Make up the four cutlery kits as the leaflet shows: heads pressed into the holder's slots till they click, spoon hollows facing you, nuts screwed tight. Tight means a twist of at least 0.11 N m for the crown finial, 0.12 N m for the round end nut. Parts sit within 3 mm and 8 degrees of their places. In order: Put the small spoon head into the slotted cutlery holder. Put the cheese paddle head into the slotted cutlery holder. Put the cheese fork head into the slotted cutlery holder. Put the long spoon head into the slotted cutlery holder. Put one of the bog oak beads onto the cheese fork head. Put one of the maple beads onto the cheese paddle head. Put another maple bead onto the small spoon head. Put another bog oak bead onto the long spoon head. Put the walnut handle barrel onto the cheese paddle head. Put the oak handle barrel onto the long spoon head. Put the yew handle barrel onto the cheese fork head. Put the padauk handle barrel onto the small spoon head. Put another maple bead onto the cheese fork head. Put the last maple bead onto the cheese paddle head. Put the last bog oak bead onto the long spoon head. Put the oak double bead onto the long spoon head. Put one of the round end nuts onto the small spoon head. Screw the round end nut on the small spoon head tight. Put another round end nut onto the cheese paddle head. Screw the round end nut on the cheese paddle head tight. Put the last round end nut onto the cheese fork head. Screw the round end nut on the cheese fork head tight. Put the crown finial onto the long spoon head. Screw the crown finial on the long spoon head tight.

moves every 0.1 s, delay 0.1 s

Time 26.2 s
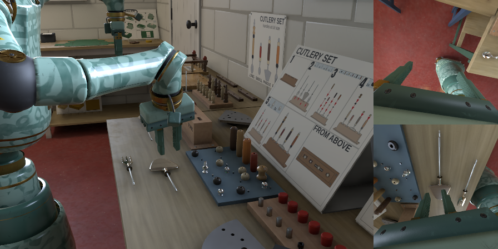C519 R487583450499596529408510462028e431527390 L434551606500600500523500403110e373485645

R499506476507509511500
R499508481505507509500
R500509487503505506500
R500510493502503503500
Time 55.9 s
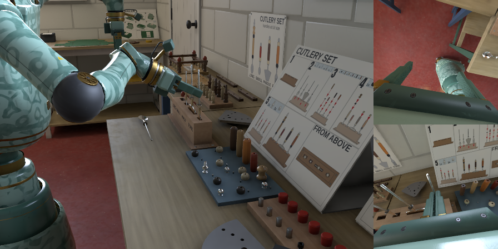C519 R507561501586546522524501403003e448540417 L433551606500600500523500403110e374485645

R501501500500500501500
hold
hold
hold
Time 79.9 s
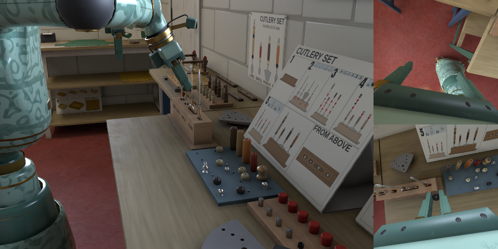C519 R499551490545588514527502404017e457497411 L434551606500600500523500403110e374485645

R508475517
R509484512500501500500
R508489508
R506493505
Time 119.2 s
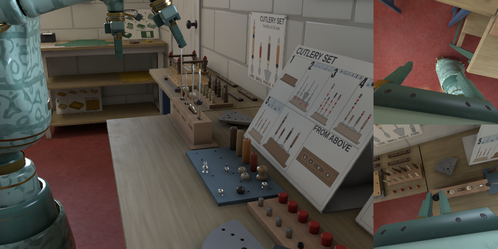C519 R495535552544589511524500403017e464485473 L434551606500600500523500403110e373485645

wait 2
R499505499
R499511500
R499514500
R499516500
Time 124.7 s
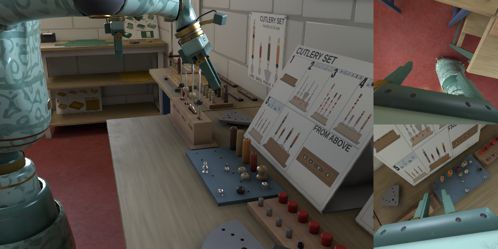C519 R519553479546588492482501402029e460494417 L434551606500600500523500403110e373485645

R524539501
R518532501501500499500
R513525501
R506518501500500499500
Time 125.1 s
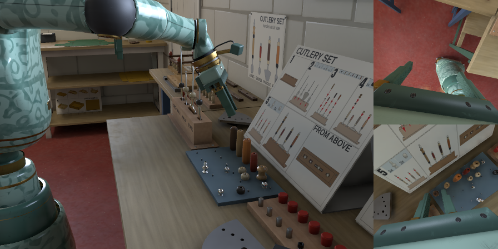C519 R528569479546588492481501402029e463503423 L434551606500600500523500403110e374485645

R501512501
R500506501
hold
hold
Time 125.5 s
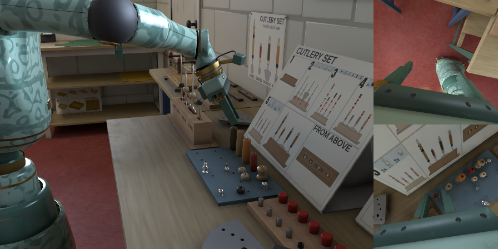C519 R529574479547588492481501402029e464506425 L434551606500600500523500403110e374485645

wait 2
R501504501
R503509501
R502511501
R500511501
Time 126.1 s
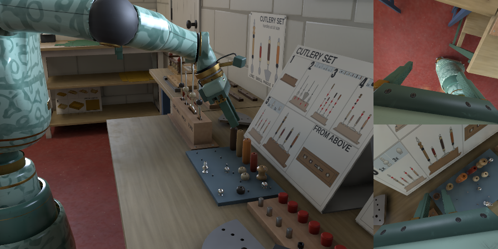C519 R530576480547588492482501402029e464507426 L434551606500600500523500403110e374485645

R500512500
R500512500
R500512500
R500512500
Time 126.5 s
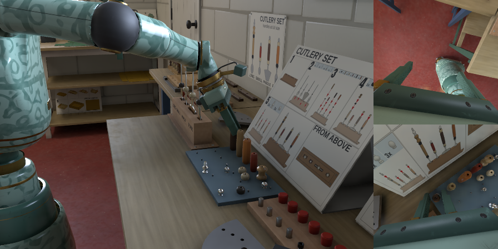C519 R530582480547588492482501402029e464510427 L434551606500600500523500403110e374485645

R500510500
R500510500
R500508500
R500506500
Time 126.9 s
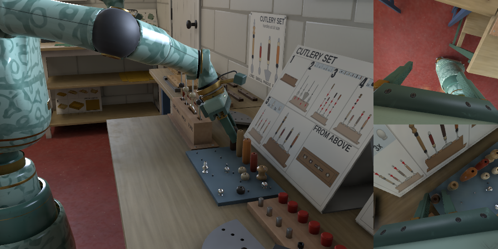C519 R530587480547588492482501402029e464513429 L434551606500600500523500403110e374485645

R499503500
hold
hold
hold
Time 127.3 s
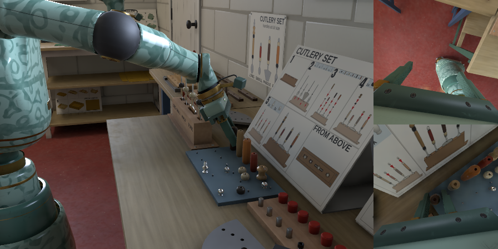C519 R530589480547588492482501402029e464514429 L434551606500600500523500403110e374485645

R500500500500501500471
hold
hold
R499499500
R499495500
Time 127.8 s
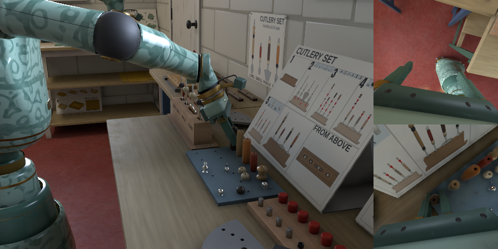C519 R530589480547588492481501402019e464514429 L434551606500600500523500403110e374485645

R499489500
R499480500
R499471499e500482494
R498462500500499501500
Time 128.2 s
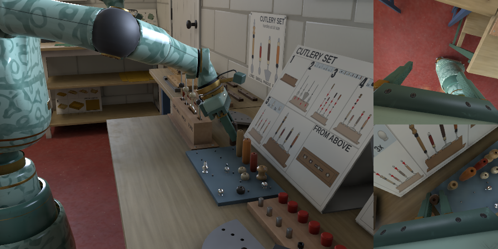C519 R530584480547588492481502402019e464512428 L434551606500600500523500403110e374485645

R496454503
R494450505500498501500
R493448507500497500500
R489449512500496500500
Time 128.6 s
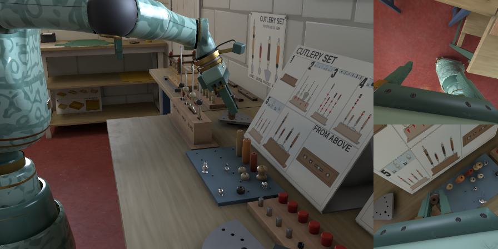C519 R529565481547588493483502402019e464502425 L434551606500600500523500403110e374485645

R484453518499495501500
R479458525499493501500
R475463531500490500500e500476508
R472471535500489500500
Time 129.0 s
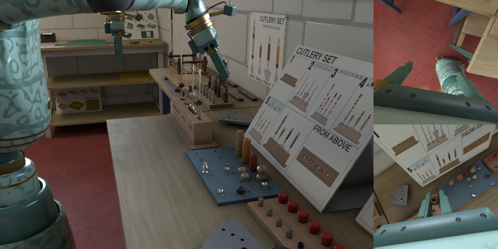C519 R522544489547588497491501400019e463491425 L434551606500600500523500403110e374485645

R469478538499488501500
R469486540500488501500
R470495539500488501500
R474500533500489501500
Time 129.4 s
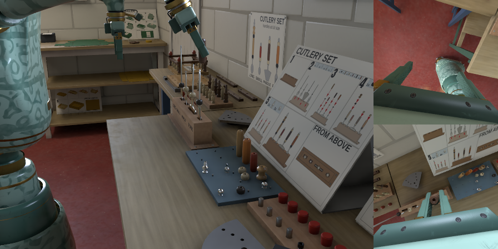C519 R509534505547588505508501400019e464484431 L434551606500600500523500403110e374485645

R480501525500492500500
R485502518500494500500
R489501513500495500500
R493500508
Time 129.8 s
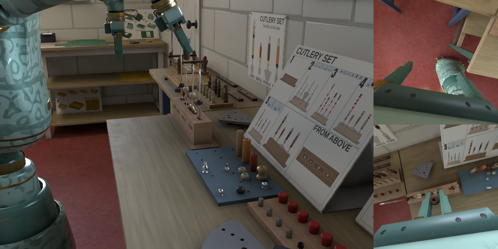C519 R499535517546588510521500402019e466483438 L434551606500600500523500403110e374485645

R497500503
hold
hold
hold
hold
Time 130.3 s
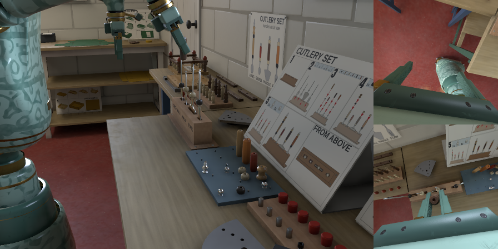C519 R497535519545588511524500403019e466483440 L434551606500600500523500403110e373485645

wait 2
R501500500
R503500501
R504501501
R504501501
R504500501
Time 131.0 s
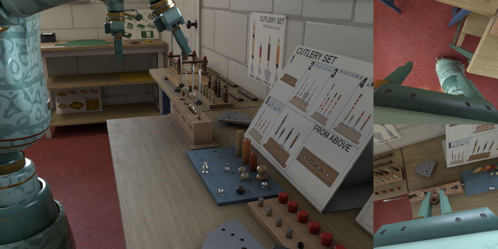C519 R499535519545588511524500403019e466484440 L434551606500600500523500403110e373485645

R504500500
R504501500
R504501501
R504500501
